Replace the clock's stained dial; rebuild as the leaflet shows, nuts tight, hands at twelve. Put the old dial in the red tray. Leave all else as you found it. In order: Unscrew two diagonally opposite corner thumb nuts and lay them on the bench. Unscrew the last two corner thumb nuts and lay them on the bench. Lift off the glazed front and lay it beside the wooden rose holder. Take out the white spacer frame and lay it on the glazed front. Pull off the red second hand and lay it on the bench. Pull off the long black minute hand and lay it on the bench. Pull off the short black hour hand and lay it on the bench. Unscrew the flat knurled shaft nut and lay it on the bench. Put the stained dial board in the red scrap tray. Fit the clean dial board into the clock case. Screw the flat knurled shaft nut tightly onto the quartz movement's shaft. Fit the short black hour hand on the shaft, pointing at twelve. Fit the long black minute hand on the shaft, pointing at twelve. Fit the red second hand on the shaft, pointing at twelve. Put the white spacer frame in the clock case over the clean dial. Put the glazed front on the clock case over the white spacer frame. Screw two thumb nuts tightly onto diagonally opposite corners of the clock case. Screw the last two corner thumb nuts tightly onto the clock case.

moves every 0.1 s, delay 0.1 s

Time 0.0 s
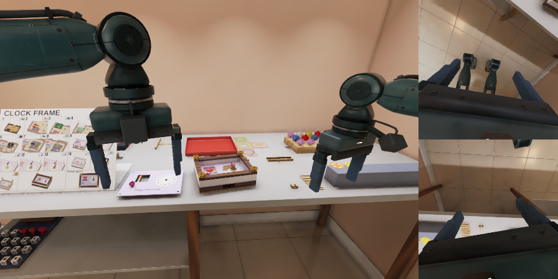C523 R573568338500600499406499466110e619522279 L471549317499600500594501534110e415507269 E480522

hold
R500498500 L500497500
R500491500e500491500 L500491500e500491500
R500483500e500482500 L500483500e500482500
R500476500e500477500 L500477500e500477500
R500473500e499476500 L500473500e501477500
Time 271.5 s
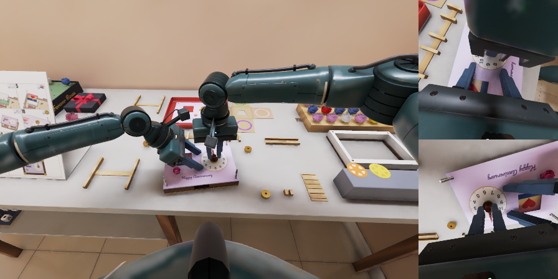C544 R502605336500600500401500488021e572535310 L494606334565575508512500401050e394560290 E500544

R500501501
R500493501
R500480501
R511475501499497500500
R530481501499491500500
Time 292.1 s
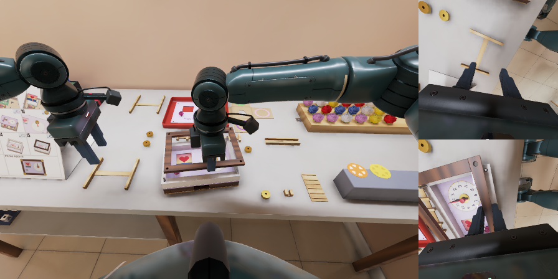C545 R500596320500600499514499401017e574531309 L431586323500600500512500401050e376538271 E500544

R500500500501500500500
hold
R498501495
R495502491500499500500
R495503490
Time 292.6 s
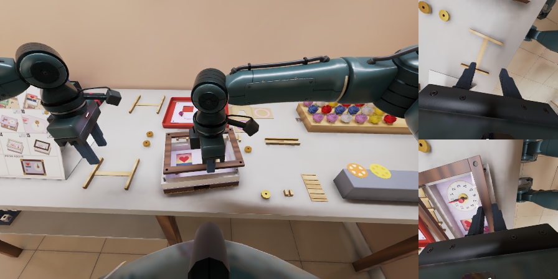C545 R499596319500600500514500401017e574531309 L431586323500600500512500401050e376538271 E500544

R496504493
R498504497e499498500
R499504499
R500504500
R500504500
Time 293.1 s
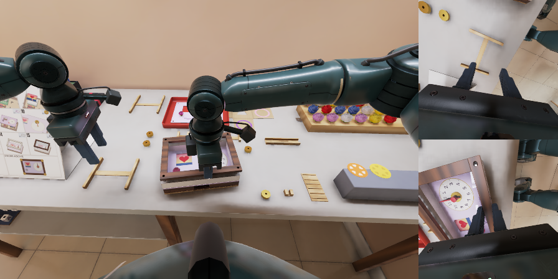C545 R498598316500600500515500401017e572531309 L431586323500600500512500401050e376538271 E500544

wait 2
R501502500
hold
R501501501
hold
R501501500500499500500
R501501499
R502501500
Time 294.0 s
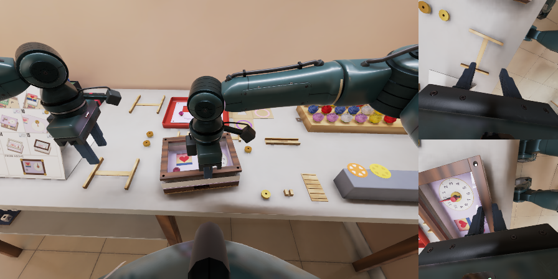C545 R498598316500600500515500401017e572531309 L431586323500600500512500401050e376538271 E500544

R502501501
R501501501
R499501501
R500501500
R502501499
hold
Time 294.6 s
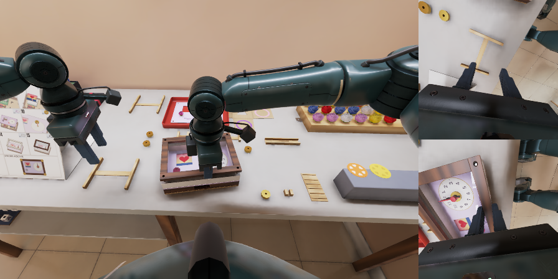C545 R498599316499600500515500401017e573531309 L431586323500600500512500401050e376538271 E500544

R500501500
R500502501
R500504501
hold
hold
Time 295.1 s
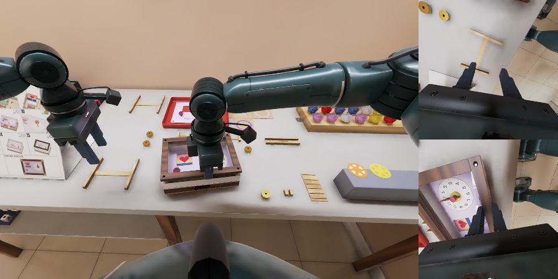C545 R498599316499600500516500401017e573532309 L431586323500600500512500401050e376538271 E500544

hold
R500506500
R500510500
R500510500
R500510500
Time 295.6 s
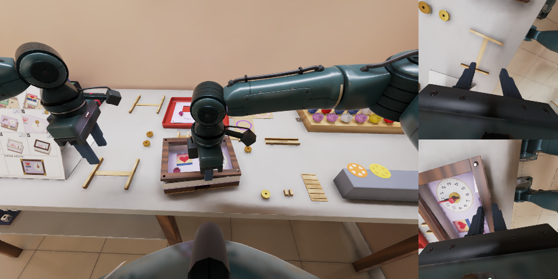C544 R498601316498600500515501401017e573533309 L431586323500600500512500401050e376538271 E500544

hold
hold
R500506501
R500502501
R500501500
hold
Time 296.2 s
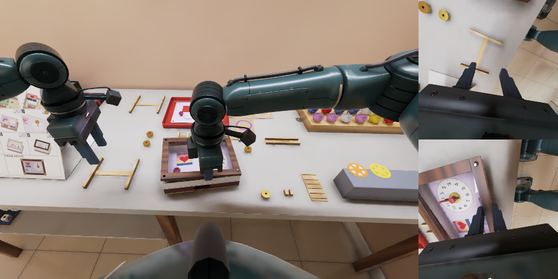C545 R498600316499600500515500401017e573533309 L431586323500600500512500401050e376538271 E500544

hold
R500501500
hold
R499501500
R500501500
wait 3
R500503500
R500505500
R500508500
R500510500
hold
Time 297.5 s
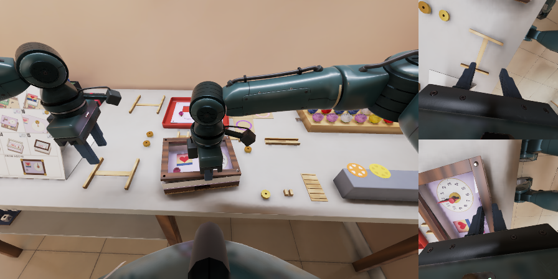C544 R498601316499600500515501401017e573533310 L431586323500600500512500401050e376538272 E500544

hold
R500506500
R499502500
R500501500
R500501499
R501501500
R500501501
R500501500
R499501499
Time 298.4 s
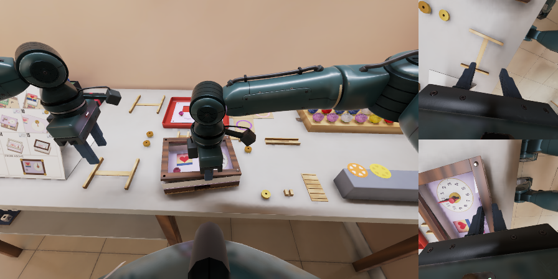C544 R498600316499600500515500401017e573533309 L431585323500600500512500401050e376538271 E500544

R500501499
R501501500
hold
R500501500
R500503500
R500505500
R500508500
R500510500
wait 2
R500505500e498497500
